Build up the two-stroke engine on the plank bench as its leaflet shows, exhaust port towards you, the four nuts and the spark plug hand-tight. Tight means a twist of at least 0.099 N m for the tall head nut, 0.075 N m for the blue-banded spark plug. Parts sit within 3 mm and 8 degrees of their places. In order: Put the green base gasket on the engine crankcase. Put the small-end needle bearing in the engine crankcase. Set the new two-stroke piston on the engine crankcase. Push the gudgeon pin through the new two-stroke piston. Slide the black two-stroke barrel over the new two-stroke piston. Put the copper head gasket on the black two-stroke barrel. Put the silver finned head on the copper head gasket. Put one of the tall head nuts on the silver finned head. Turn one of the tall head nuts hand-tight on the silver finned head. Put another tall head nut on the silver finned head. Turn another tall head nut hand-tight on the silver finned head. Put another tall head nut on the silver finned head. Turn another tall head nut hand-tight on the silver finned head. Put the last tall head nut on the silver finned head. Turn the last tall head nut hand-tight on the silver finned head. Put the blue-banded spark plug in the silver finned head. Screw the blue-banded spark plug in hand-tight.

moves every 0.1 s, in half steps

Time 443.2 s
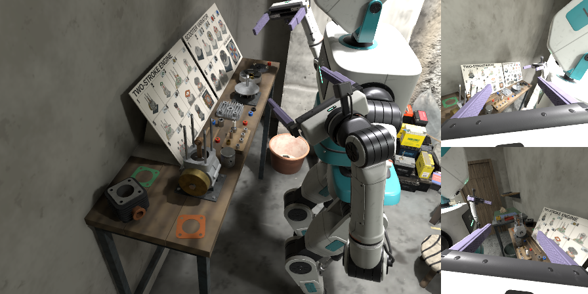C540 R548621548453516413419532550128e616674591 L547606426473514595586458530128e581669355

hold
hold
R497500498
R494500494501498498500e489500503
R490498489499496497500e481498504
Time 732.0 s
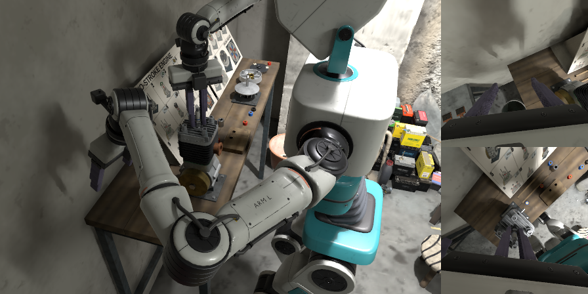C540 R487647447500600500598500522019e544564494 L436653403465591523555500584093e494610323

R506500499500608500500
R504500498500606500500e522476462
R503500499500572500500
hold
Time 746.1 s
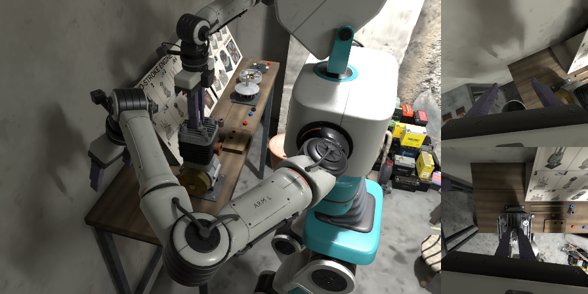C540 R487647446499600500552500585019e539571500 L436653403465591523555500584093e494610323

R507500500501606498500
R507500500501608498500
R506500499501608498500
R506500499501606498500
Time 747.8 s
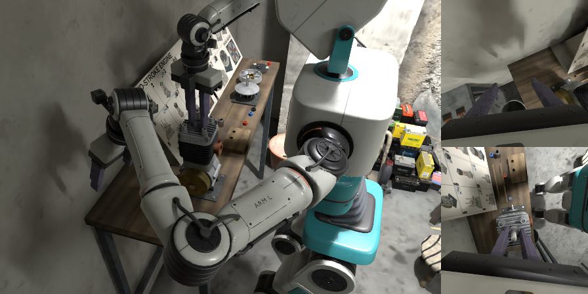C540 R488647446500600501582500443029e548560486 L436653403465591523555500584093e494610322

R500500500498422499500
R502500501500400500500
R499500502500396500500
R500500500500396500500
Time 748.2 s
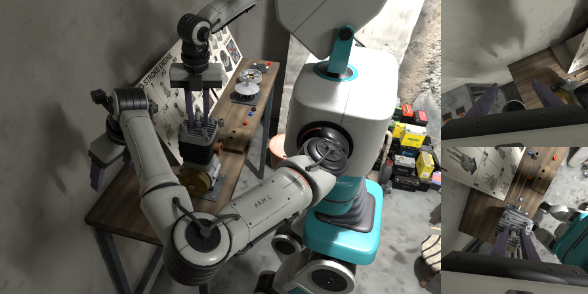C540 R488647447500600500600500508029e544564493 L436653403465591523555500584093e494610322

R498500499500396500500e482520524
R500500500500394500500
R500500500500394500500
R500500500500396500500
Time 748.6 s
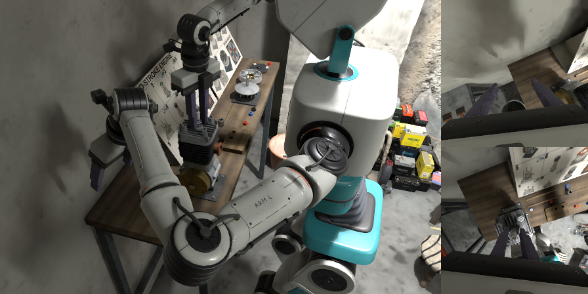C540 R488647446500600500563500578029e540569499 L436653403465591523555500584093e494610322

R500500500500396500500
R500500500500394500500
R500500500500394500500e487522513
R500500500500396500500
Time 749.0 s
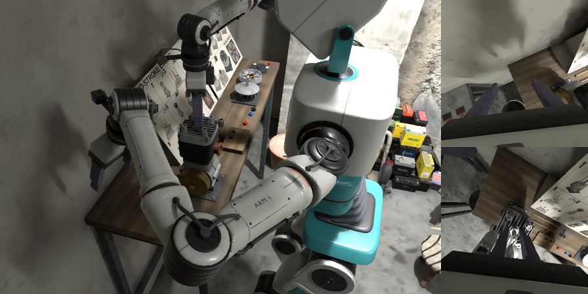C540 R488647447500600500487500599029e537575503 L436653403465591523555500584093e494610322

R500500500500396500500
R500502500501396498500
R500502500501394498500
R500500500500394500500
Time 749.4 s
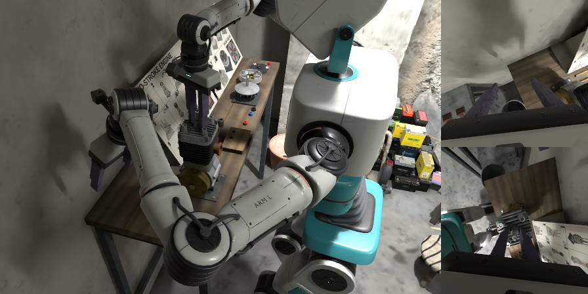C540 R488647446500600500420500560029e533581506 L436653403465591523555500584093e494610322

R500500500500396500500e491518506
R500500500500396500500
R501500498500394500500
R500500500500394500500
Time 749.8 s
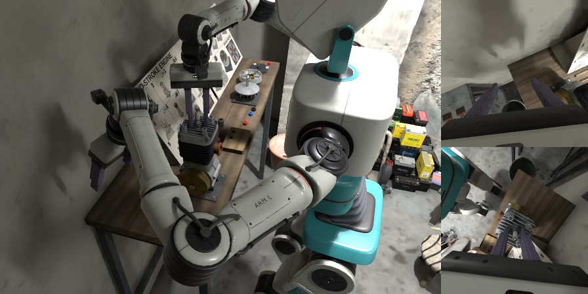C540 R488647446500600500401500484029e531586507 L436653403465591523555500584093e494610322

R499500502501396498500
R499500502501396498500
R501500498500394500500e494514501
R501500498500394500500
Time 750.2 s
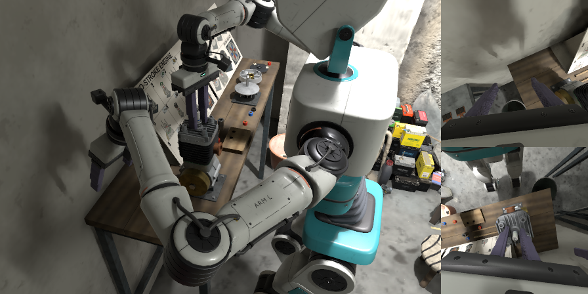C540 R488647446500600500443500417029e529590508 L436653403465591523555500584093e494610322

R500500500500398500500
R500502500500432500500
R500500500500474500500
hold
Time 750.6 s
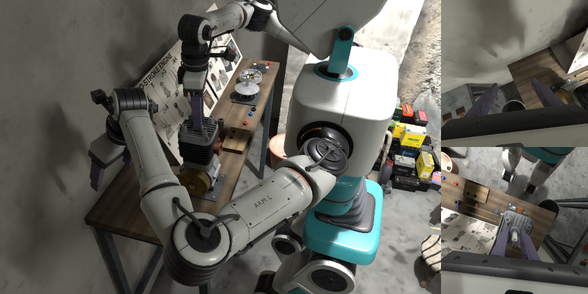C540 R488647446500600500491500400029e528593508 L436653403465591523555500584093e494610322

R500500500500500500470
hold
hold
hold
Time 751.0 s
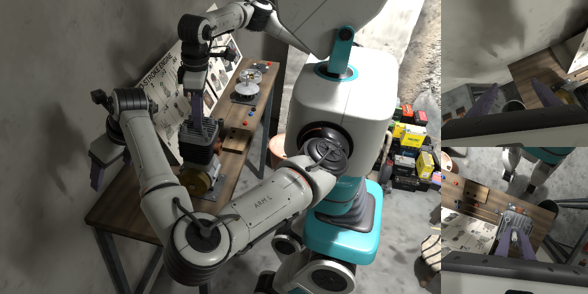C540 R488647446500600500491500400020e528593508 L436653403465591523555500584093e494610322

hold
hold
R499500502503504499500
R499500502503536499500
R499500502500578500500
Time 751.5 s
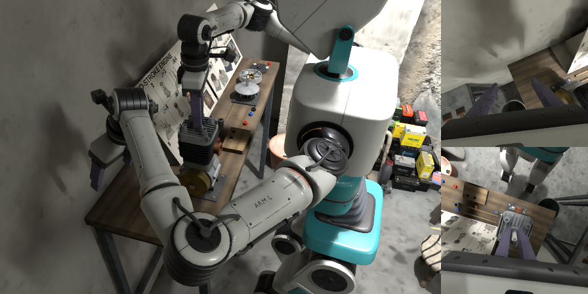C540 R488647446500600500480500402019e529592508 L436653403465591523555500584093e494610322

R501500503500600500500
R501500503502606501500e509476496
R501500503500606500500
R501500503500606500500
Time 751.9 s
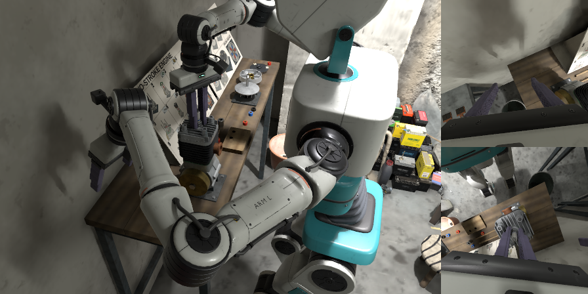C540 R487647446500600500417500444019e530588508 L436653403465591523555500584093e494610322

R501500506500606500500
R502500504500606500500e512472496
R502500504501608498500
R504500505501608498500
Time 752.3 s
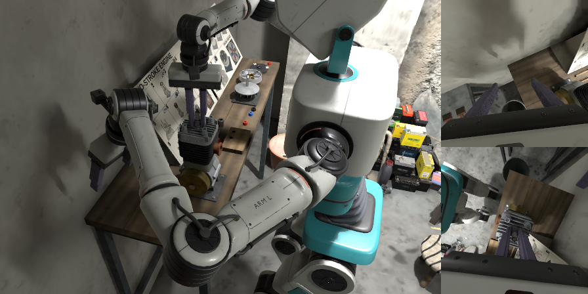C540 R487647446500600500402500522019e532583506 L436653403465591523555500584093e494610322

R504500505501606498500
R504500505501606498500
R505500503501606498500
R507500504501606498500e517470487
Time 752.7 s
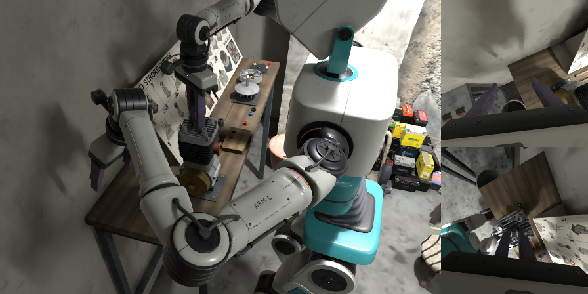C540 R487647446500600500448500585019e534579505 L436653403465591523555500584093e494610322

R507500504501606498500e518468486
R508500503501606498500
R506500501501606498500
R506500501501606498500
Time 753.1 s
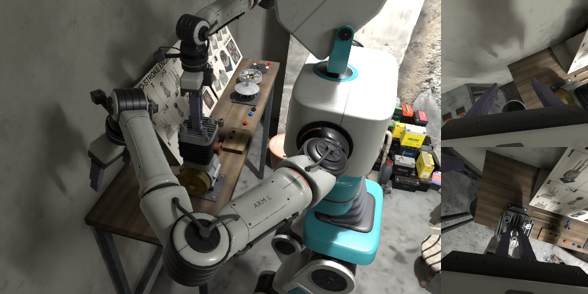C540 R487647446500600500526500597019e538573501 L436653403465591523555500584093e494610322

R506500501500606500500
R507500500500606500500
R507502500500606500500e521470473
R506502499500606500500
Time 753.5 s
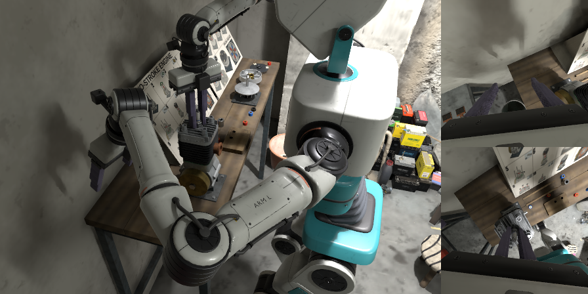C540 R487647447500600500588500548019e542567497 L436653403465591523555500584093e494610322

R506502499500606500500
R506502499500606500500
R504502498500606500500
R503502499500602500500
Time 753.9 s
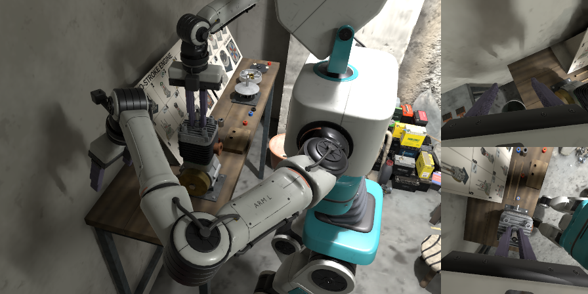C540 R487647447500600500595500470019e546562490 L436653403465591523555500584093e494610322

R503500499500570500500
hold
R501500498500504500500
hold
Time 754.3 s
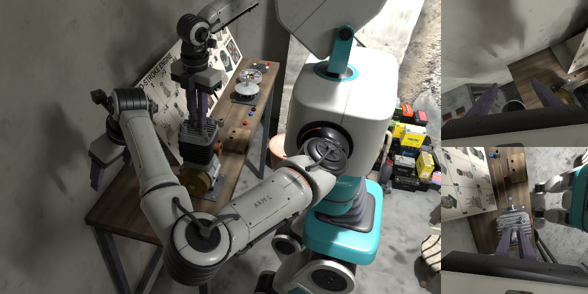C540 R487647447500600500582500442019e547561487 L436653403465591523555500584093e494610322

R501500498500500500510
hold
hold
hold
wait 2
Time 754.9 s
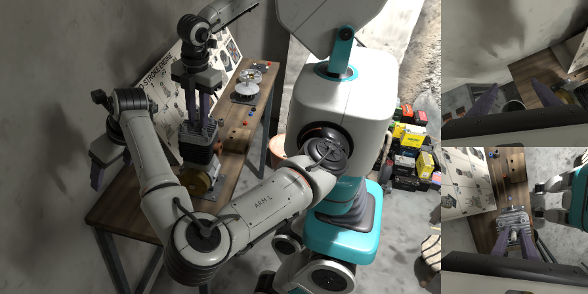C540 R488647446500600500582500443029e547561487 L436653403465591523555500584093e494610322

R499500502500496500500
R499500502500464500500
R500500500500422500500
R500500500500400500500
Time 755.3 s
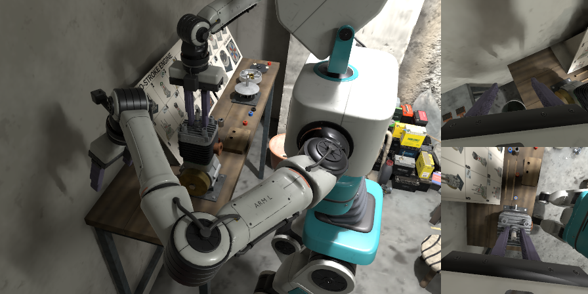C540 R488647446500600500598500479029e546562490 L436653403465591523555500584093e494610322

R500502500500396500500e482518529
R500500500500396500500
R500500500500394500500
R500500500500394500500
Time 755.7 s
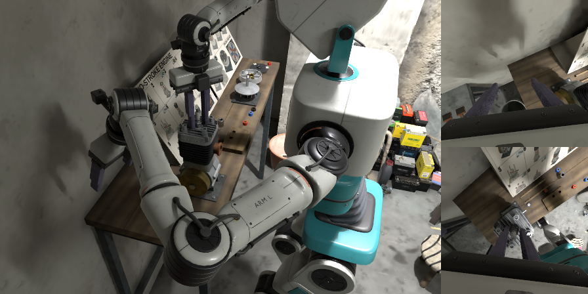C540 R488648446500600500583500556029e542567497 L436653403465591523555500584093e494610322

R500500500500396500500
R500500500500396500500
R500500500500394500500e485524517
R500500500501394498500
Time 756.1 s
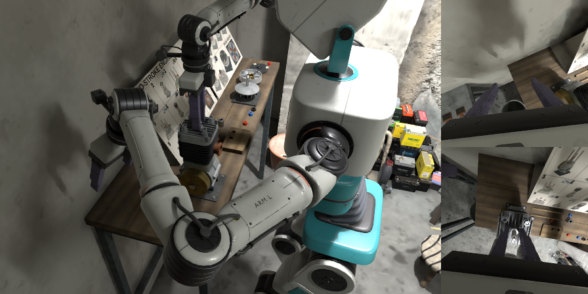C540 R488647446500600500517500599029e538573502 L436653403465591523555500584093e494610322

R500500500500396500500
R500500500500396500500
R500500500500396500500
R498500499498396499500e487522509
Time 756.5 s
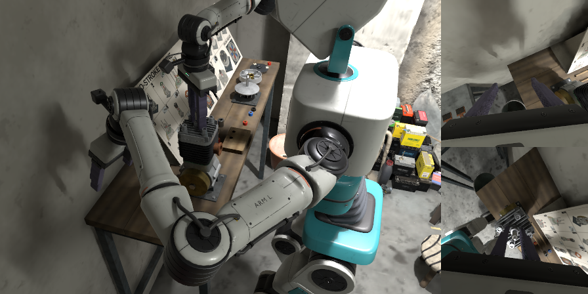C540 R488647446500600500441500581029e535579505 L436653403465591523555500584093e494610322

R500500500501394498500
R500500500500394500500
R500502500500394500500
R500500500500396500500
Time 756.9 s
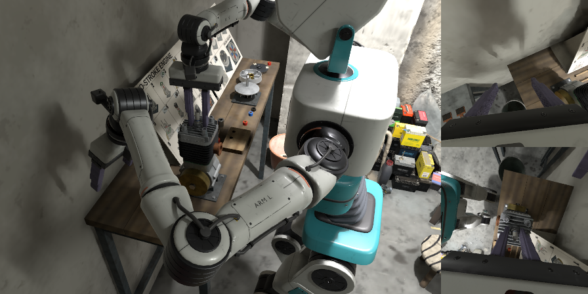C540 R488648447500600500401500513029e532584507 L436653403465591523555500584093e494610322

R500500500500396500500
R500500500500394500500
R500500500501394498500e493516500
R500500500501396498500
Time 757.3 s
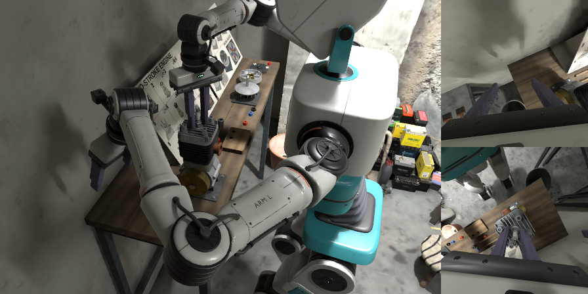C540 R488647447500600500422500438029e530588508 L436653403465591523555500584093e494610322

R501500498500396500500
R500500500500394500500
R499502502500398500500
R500502500500432500500
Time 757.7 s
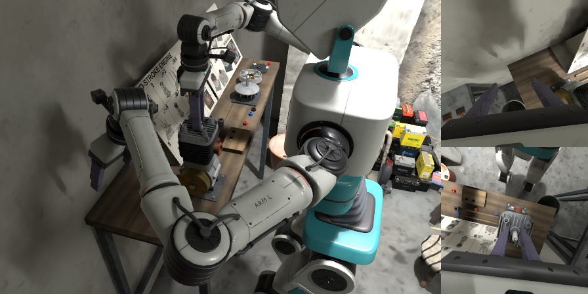C540 R488648446500600500485500401029e528593508 L436653403465591523555500584093e494610322

R500500500502472501500
hold
R501500498500500500470
hold
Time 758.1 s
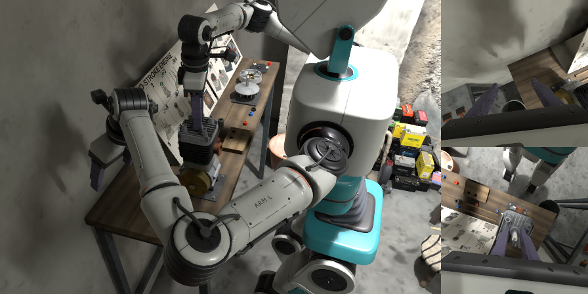C540 R488648446500600500492500400029e528593508 L436653403465591523555500584093e494610322

R500500500
hold
hold
hold
R499500502500504500500
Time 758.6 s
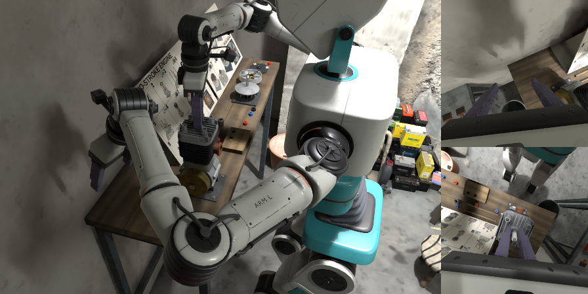C540 R488648446500600500492500400019e528593508 L436653403465591523555500584093e494610322

R499500502500538500500
R499500502500578500500e507480497
R501500503500600500500
R501500503500606500500
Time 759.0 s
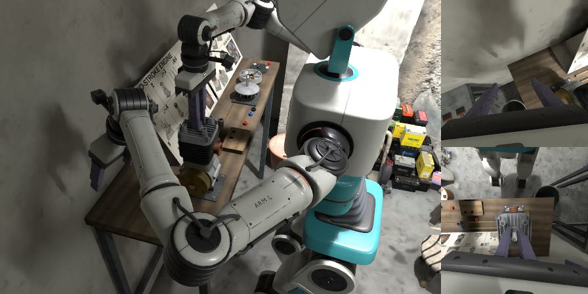C540 R488648446500600500446500416019e529590508 L436653403465591523555500584093e494610322

R501500503500606500500
R501500503500606500500
R502500504500606500500
R502500504500606500500e511476497
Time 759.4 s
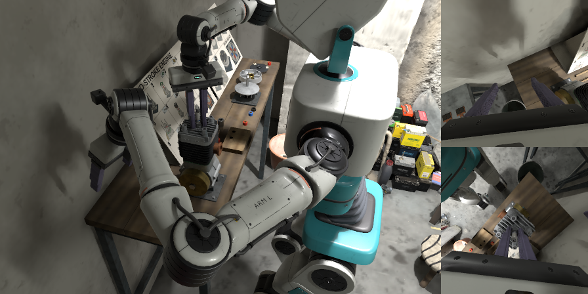C540 R487648446500600500402500481019e531587507 L436653403465591523555500584093e494610322

R502500504500606500500
R504500505500606500500
R504500505500606500500
R504500505500606500500e514472492
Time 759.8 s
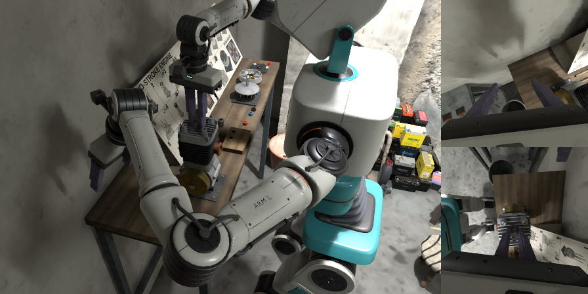C540 R487648446500600500418500557019e533582506 L436653403465591523555500584093e494610322

R505500503500606500500
R505500503500606500500
R505500503500606500500
R505500503501606498500
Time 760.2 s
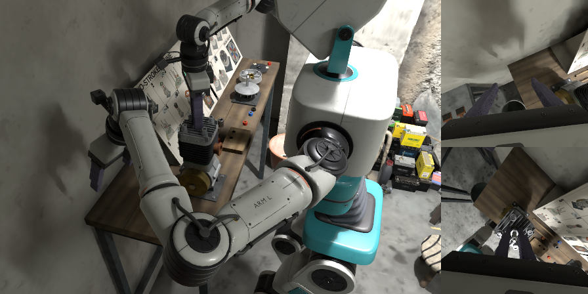C540 R487648446500600500484500599019e536576504 L436653403465591523555500584093e494610322

R506500501501606498500e518470483
R506500501501606498500
R506500501501606498500
R506500501500606500500
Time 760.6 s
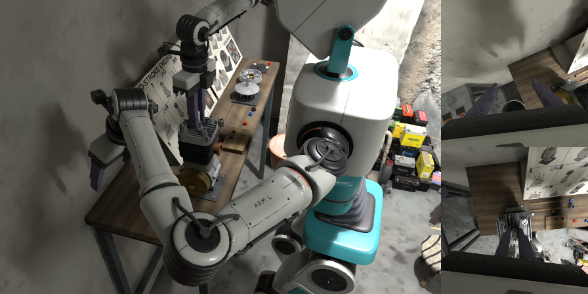C540 R487648446500600500560500580019e539570500 L436653403465591523555500584093e494610322

R507500500500606500500
R506500499501604498500
R506500499501586498500
R506500499500564500500e515482479
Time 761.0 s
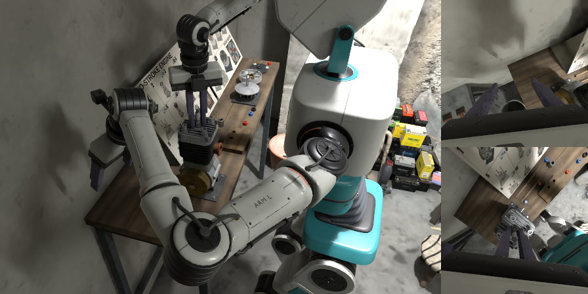C540 R487648447500600500598500518019e543566495 L436653403465591523555500584093e494610322

R503500499500552500500
R503500499500550500500
R503500499500550500500
R503500499500548500500
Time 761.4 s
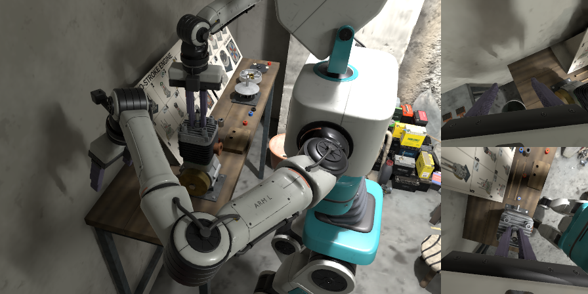C540 R487648447500600500598500480019e545563492 L436653403465591523555500584093e494610322

R503500499500532500500
hold
hold
R503500499501506498512
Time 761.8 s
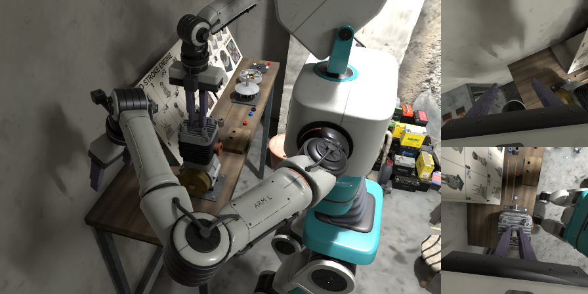C540 R487648446500600500595500468020e546562491 L436653403465591523555500584093e494610322

hold
hold
hold
hold
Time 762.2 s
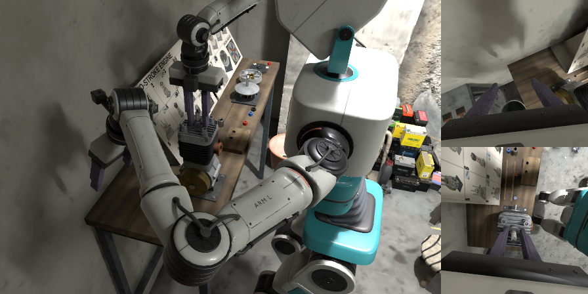C540 R488648446500600501594500467032e546562490 L436653403465591523555500584093e494610323

hold
R500492500
R500480500
R500462500
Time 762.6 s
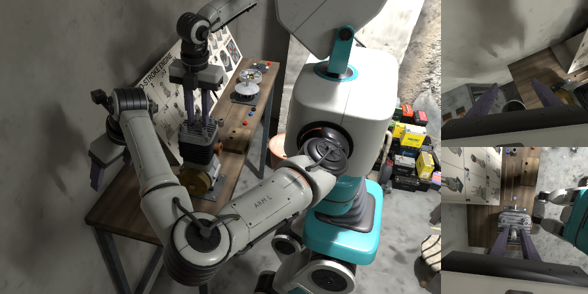C540 R488646446500600501594500466032e546562490 L436653403465591523555500584093e494610322

R499446502499498502500
R499440509500494504500
R500446519501486510540
R499466535503470518540
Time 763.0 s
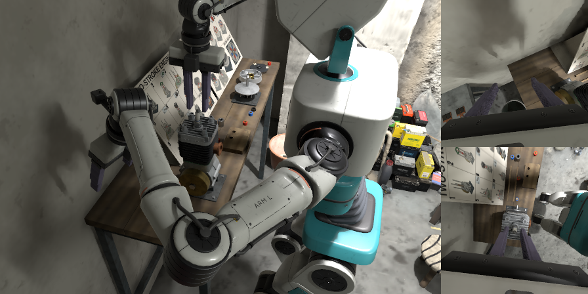C540 R488634448496600500596504471032e551558492 L436653403465591523555500584093e494610322

R500488552505456527540
R501510569507442530540
R502522579511434531540
R504528585518430528540
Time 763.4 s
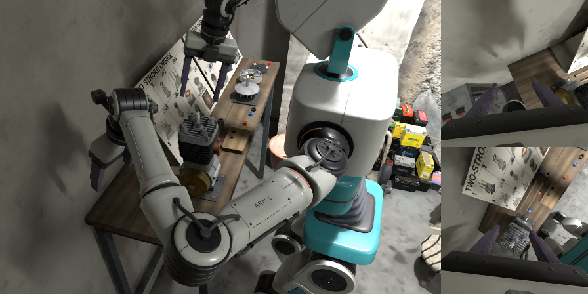C540 R488635463474597500596526513093e562555510 L436653403465591523555500584093e494610322

R505530586522428525527e553514589
R507530587525428520500
R510530589529430518500
R509532591531430515500e540560598
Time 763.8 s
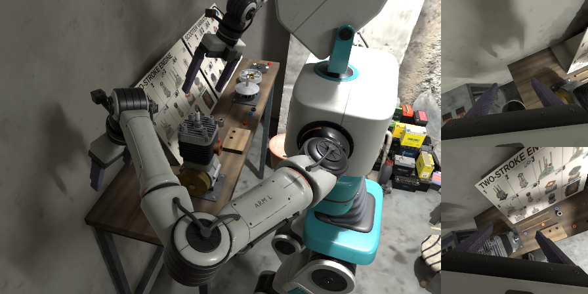C540 R489641482458591498568533565120e574561530 L436653403465591523555500584093e494610322

R509532591532432513500e540570594
R511534592535432508500
R513532588536432503500
R512530578532440499500
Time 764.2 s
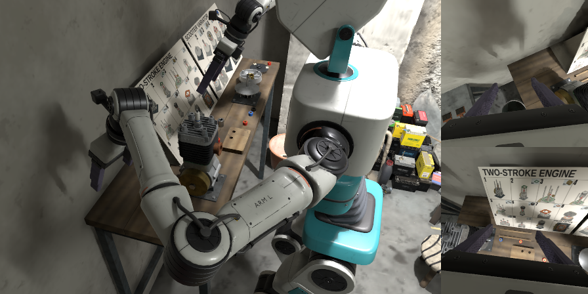C540 R492648502453588497522515596120e583576548 L436653403465591523555500584093e494610322

R511526568527450495500
R508516547519464493500
R505510527511478493500e500526514
R501504513507490497500
